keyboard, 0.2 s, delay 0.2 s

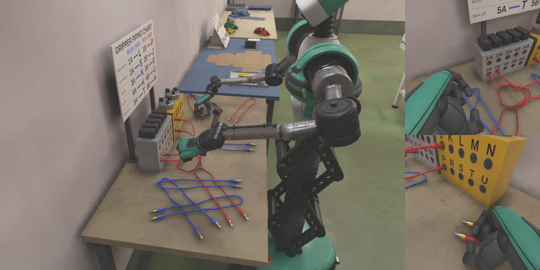R 0 813 1496, 12 87 -49, -96 -3 -28, 4, tips 18 32 107, 19 58 106, 6 43 74, -10 40 66, -22 39 60. L -36 637 899, 9 87 49, 98 1 -20, 13, tips 18 -27 106, 17 -67 108, 6 -43 74, -10 -40 66, -22 -39 59. Base. Camera 818, 0 53 85, 100 0 0

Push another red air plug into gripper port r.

R> x4 thumb 1 6 -4 index 0 -4 -4 middle 0 0 -2 ring 0 0 -2 little 1 0 -2
